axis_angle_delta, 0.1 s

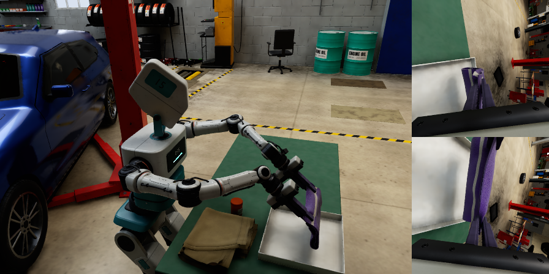R 755 -116 197, 76 -1 -65, 65 1 76, 8. L 758 84 197, 76 0 -65, 65 0 76, 8. Base. Camera 724 -1172 1022, -31 85 -42, 94 33 -3

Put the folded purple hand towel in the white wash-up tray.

right position: 2.5 -0.2 -1.1; rotation: 0.05 -1.00 0.00 2.1; gripper: 0.1
left position: 2.5 -0.2 -1.1; rotation: 0.05 -1.00 0.00 2.1; gripper: 0.1
base: 0.0 0.0 0.0
